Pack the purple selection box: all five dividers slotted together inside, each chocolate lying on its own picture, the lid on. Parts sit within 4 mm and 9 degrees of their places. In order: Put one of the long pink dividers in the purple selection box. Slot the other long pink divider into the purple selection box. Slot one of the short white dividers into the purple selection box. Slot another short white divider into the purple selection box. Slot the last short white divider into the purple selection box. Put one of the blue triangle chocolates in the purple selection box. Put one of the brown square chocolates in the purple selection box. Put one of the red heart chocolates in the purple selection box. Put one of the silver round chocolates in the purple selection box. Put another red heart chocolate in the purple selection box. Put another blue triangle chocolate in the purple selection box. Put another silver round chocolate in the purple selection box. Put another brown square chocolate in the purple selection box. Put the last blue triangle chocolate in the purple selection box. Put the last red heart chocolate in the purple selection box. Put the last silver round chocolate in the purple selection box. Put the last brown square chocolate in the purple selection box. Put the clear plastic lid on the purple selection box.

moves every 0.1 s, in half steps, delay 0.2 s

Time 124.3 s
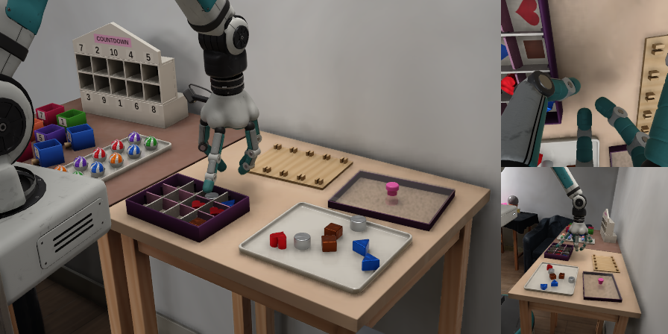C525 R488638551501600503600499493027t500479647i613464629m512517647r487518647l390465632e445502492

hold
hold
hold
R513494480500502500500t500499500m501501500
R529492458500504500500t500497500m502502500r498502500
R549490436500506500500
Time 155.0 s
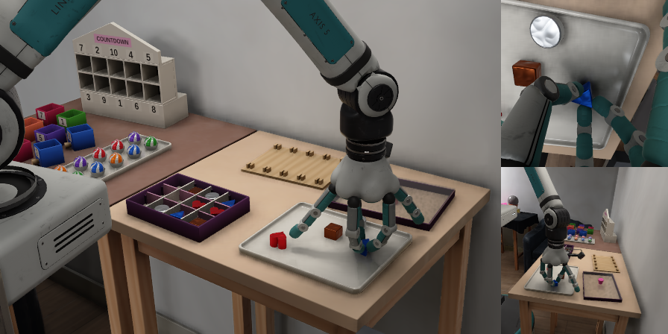C525 R539647494500600500514500401016t500485647i604466637m510513647r491513647l397466637e473510469

R498492499
R498486499
R496472500
R489462504
R457466523498496499500
R425476542498492499500
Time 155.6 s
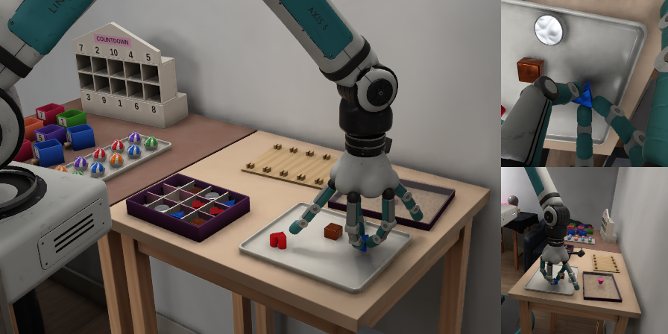C525 R539644494500600500514500401016t500485647i603466637m510513647r491513647l397466638e472509469

R407484554500490500500
R399488557501492503500
R397492558499494502500
R399494557500492500500
R399496557502492501500i499501501m497498499l496499497
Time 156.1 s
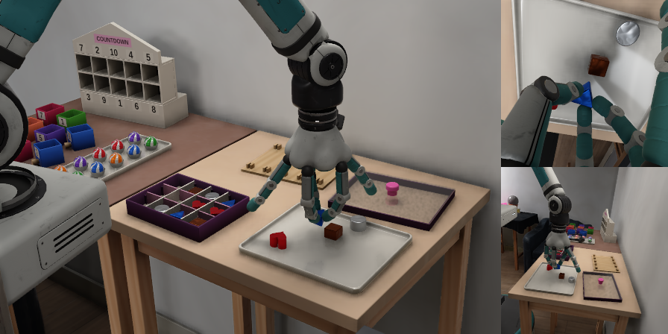C525 R520638506500600500520500402016t500485647i603466637m510513647r491513647l397466638e459500473

R399496557502494501500
R399498557502494501500
R399498557501492503500
R399500557499492502500
R402500556500492500500
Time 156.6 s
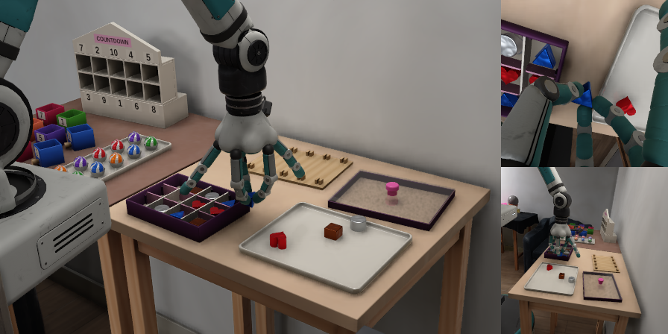C525 R492637522501600500527500404016t500485646i602467638m510514647r490513647l395466636e445495478

R411502551502492501500
R423502543501494503500
R445508531501494503500
R466514518
R484518506
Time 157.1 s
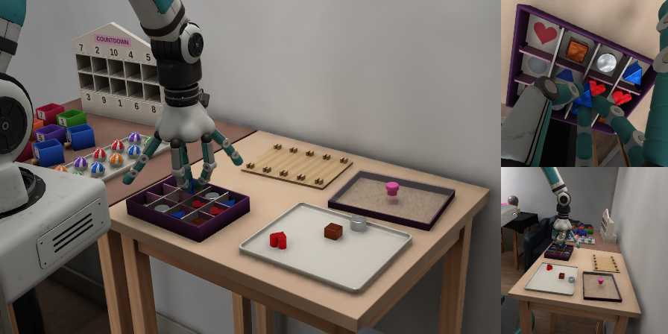C525 R468638536501600499533499406016t500485646i602467638m510514647r490513647l394465636e435494484

R497518501
R501514498
R501508498
R501502498
hold
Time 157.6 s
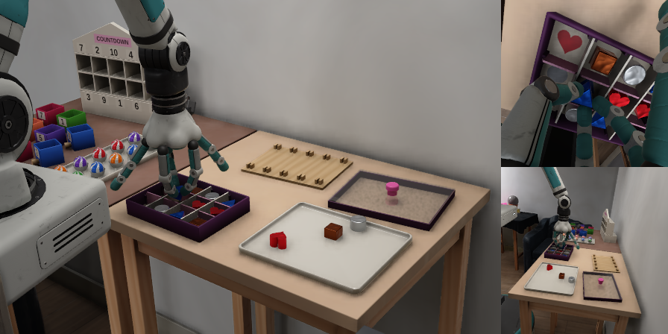C525 R461643540500600500535500406016t500485646i602467638m510514647r490513647l394465636e434496488

hold
R501498498500498500500
hold
R502498496500500500500
R503498497t500502499m498498499r502498499
Rt500501500m499499500r501499500
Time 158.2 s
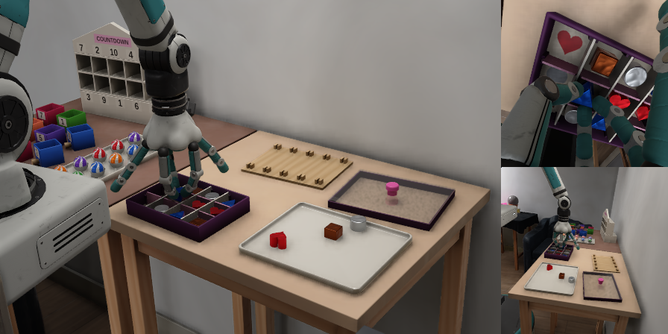C525 R461643540500600500536500407016t500485646i602467638m510514647r490513647l394465636e435496489

Rt500499500m500501500r500501500
hold
Rt500499499m501501499r499501499
Rt500499500
Rt500498500m501502500r499501500
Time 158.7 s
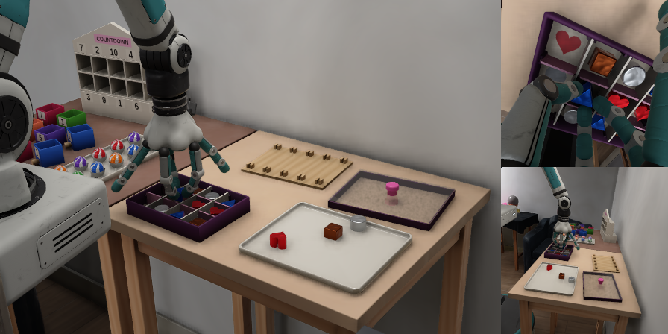C525 R462643540500600499536500407019t500483647i602467638m511515647r490514647l394465636e435496489

Ri502499499m501501500r499501500
Ri506498495l496499497
Ri508497494m500499500l495499496
Ri507497494l495499496
Ri506498495l496499496
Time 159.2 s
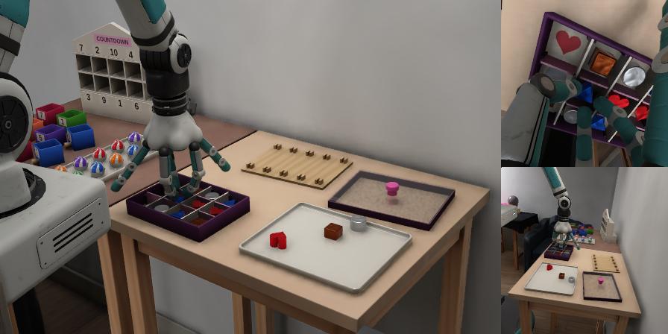C525 R462643540500600500536500407022t500481647i604466637m512516647r489515647l394465635e435496489

hold
Rl497499497
Ri501500499
R502500496
R503500497
Ri502499498l497499497
hold
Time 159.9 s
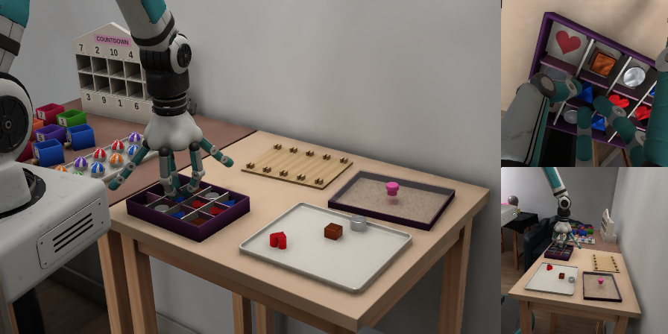C525 R462643540500600500536500407022t500481647i612464630m512515647r489515647l389464631e435496489

Ri502499498
hold
R502490496t500496500m502503500r498503500
R505474493t500493500m504506500r496506500
R522466479500498500500t500493500m504506500
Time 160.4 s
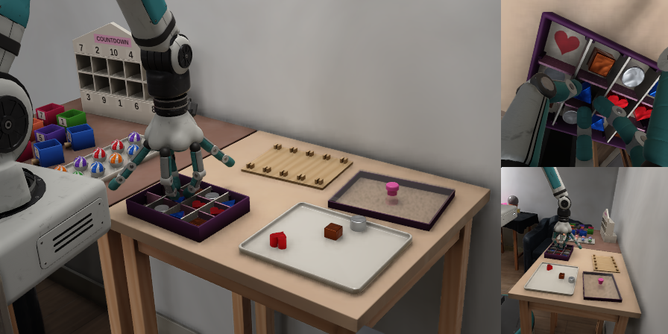C525 R462643540500600500536500407022t500481647i613463629m512515647r489515647l388464630e435497489

R549472456500494500500
R573482438500492500500
R583490429500492500500
R586494426500492500500
R585496423500492500500
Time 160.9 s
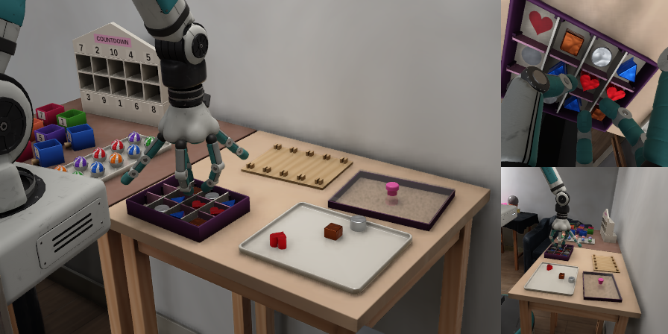C525 R472637531500600500539500408036t500474647i613463629m516521647r485521647l388464630e437493481

R584500425501492498500
R584502427499492497500
R577506433498494499500
R566510443498494499500
R548514460499494497500
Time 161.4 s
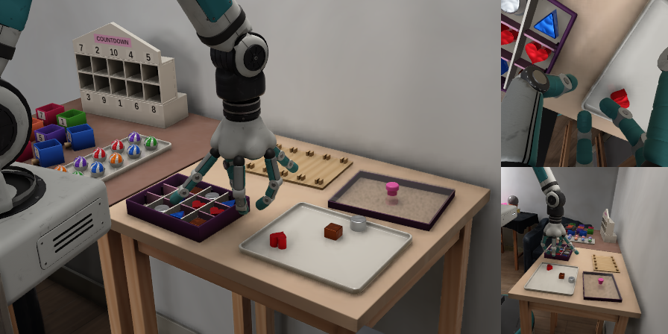C525 R495637511500600501546501411037t500474647i613463629m516521647r485521647l388464630e446493473

R526518476
R511516490500498500500
R502506494500498500500
R499500497
hold
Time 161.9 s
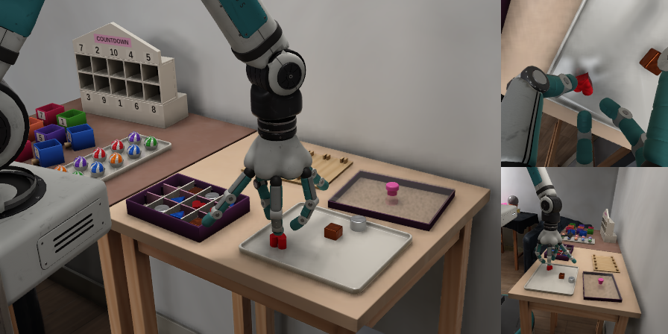C525 R507641502500600500550500413037t500474647i613463629m516521647r485521647l388464630e454497471

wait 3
R498498499
hold
R498498499
hold
hold
R498512499
